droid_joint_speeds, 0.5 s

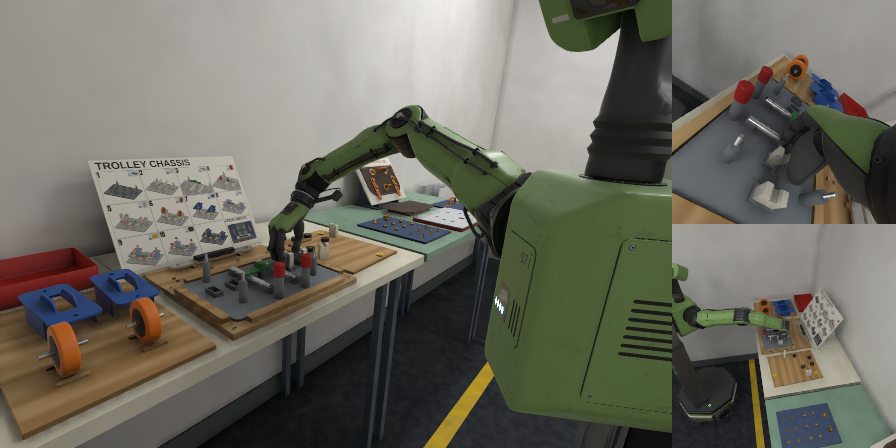R joints -45 123 69 58 79, 495 -466 55, 0 1 -100, 55 84 1, 24, tips 15 27 124, 24 66 126, 7 65 126, -10 42 58. Torso joints 577. Base. Camera 285 388 383, 10 -96 -26, -99 -12 6

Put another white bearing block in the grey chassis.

[0.05, 0.03, -0.07, 0.13, 0.04, 0.73, 0.000, 0.000, 0.000, 0.000, 0.000, 0.000, -0.002, 0.001, -0.001, 0.000, -0.001, 0.010, 0.000, 0.000, 0.000, 0.000]
